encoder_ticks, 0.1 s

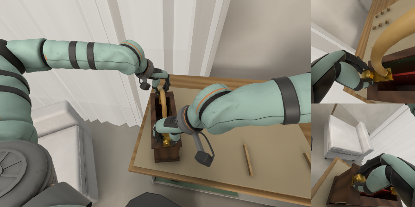R joints 115 32 -95 118 95 -35 31, 308 116 166, 0 0 -100, -5 100 0, 17, tips 13 24 104, 20 52 105, 6 55 105. L joints 81 84 -74 122 86 -57 54, 489 218 166, 0 0 -100, -88 47 0, 17, tips 14 -24 105, 21 -53 106, 5 -53 105. Torso joints 226. Base. Head 27 42. Camera 143 40 546, 56 34 -76, 45 -89 -7
3358,2411,972,3387,3130,1648,2400,17,13,24,104,20,52,105,6,55,105,2966,2999,1209,3441,3024,1405,2664,17,14,-24,105,21,-53,106,5,-53,105,226,0,0,2048,2356,2525

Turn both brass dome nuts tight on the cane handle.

3358,2411,972,3386,3131,1648,2400,2,16,49,94,18,41,101,4,41,99,2960,3004,1214,3423,3072,1436,2553,2,16,-49,94,18,-39,101,5,-41,100,226,0,0,2048,2354,2526
